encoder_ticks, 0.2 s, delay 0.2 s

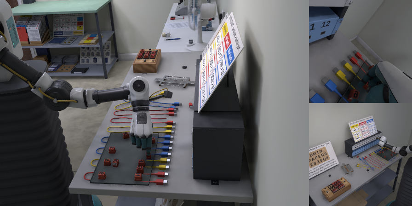R joints 39 6 55 -33 -94 90, 544 -394 883, 0 0 -100, -10 -100 0, 14, tips 15 26 124, 15 67 125, 6 43 74, -10 41 65, -21 39 60. Torso joints 402. Base. Camera 487 -1311 1570, 9 87 -48, 99 -13 -7
2487,2117,2677,1677,979,3069,14,15,26,124,15,67,125,6,43,74,-10,41,65,-21,39,60,402,0,0,2048

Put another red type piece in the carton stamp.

2483,2115,2653,1678,1004,3086,14,15,26,124,15,67,125,6,43,74,-10,41,66,-21,39,60,403,0,0,2048
